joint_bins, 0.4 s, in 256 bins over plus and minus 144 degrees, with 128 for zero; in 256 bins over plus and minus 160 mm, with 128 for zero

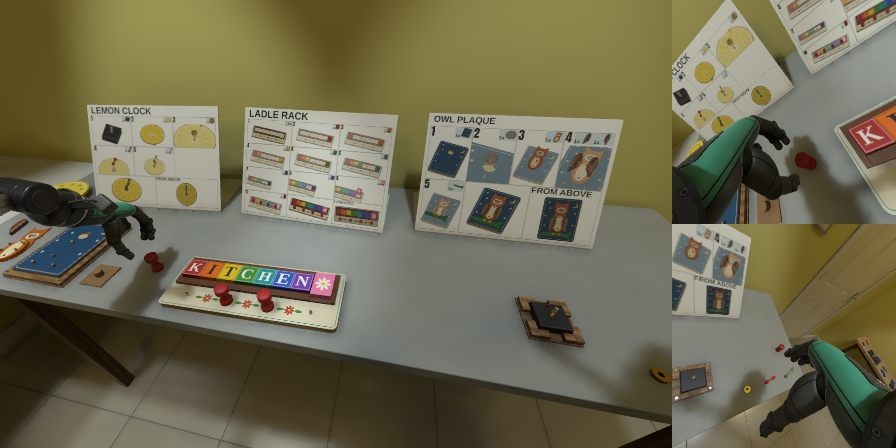R joints 115 90 -85 126 -114 101 -106, 421 -411 270, -1 0 -100, 69 -72 -1, 96, tips 15 -12 123, 21 106 124, 4 106 125, -13 107 122, -28 104 102. L joints 70 91 -74 89 85 -42 8, 499 550 81, -1 0 -100, -99 -13 1, 46, tips 15 -16 124, 24 -78 125, 6 -77 125, -10 -41 66, -22 -39 60. Torso joints 233. Base. Head 11 32. Camera 149 18 494, 76 17 -63, 20 -98 -3

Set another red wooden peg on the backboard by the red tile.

128 128 128 128 128 128 128 255 128 128 128 128 128 128 128 128 128 128 128 128 128 128 128 126 127 127 127 127 131 129 120 128 127 128 128 129 128 128 129 128 128 128 128 128 128 128 128 128 128 128 128 128
